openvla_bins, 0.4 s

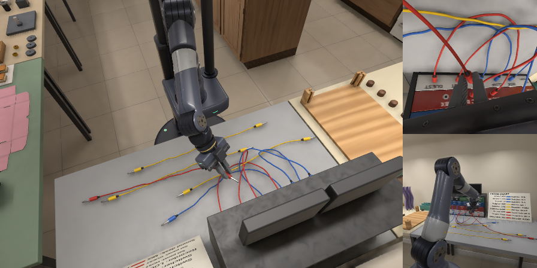R 85 133 844, 51 74 44, 61 -67 42, 13. Base. Camera 886, -6 -58 -82

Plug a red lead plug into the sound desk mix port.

137 160 106 130 161 174 0 128 128 128
